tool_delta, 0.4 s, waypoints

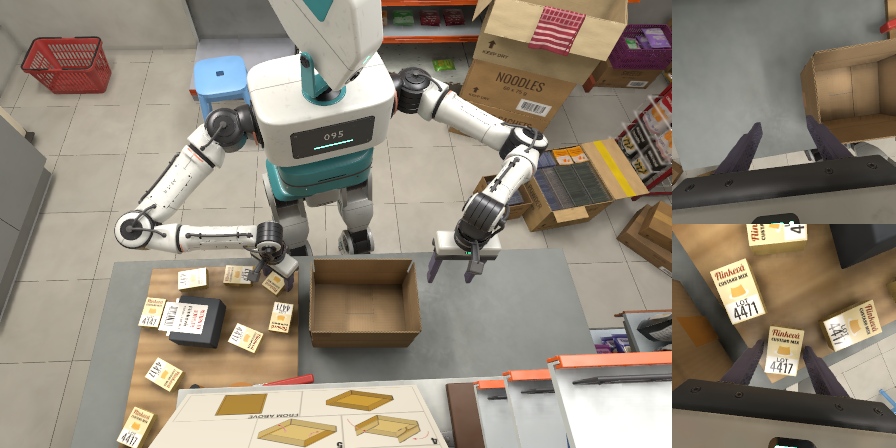R -157 1093 385, -4 100 -5, -81 0 58, 72. L 285 894 323, 0 99 -14, -100 0 0, 80. Base. Camera 1124, 1 89 46, 100 -1 0

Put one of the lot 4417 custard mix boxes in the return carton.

R500500500500500500494 L500500500500500500500 B500500500
